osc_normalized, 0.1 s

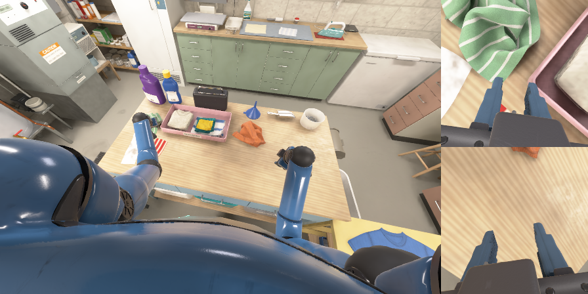R 487 -209 202, 43 0 -90, 80 -46 38, 51. L 620 583 96, 46 27 -84, 52 -86 1, 32. Base. Camera 97 15 851, 52 11 -85, 21 -98 0

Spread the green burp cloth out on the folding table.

[0.000, 0.000, 0.000, 0.000, 0.000, 0.000, -0.08, 0.002, 0.042, -0.029, -0.004, 0.005, 0.072, 0.32, 0.000, 0.000, 0.000]
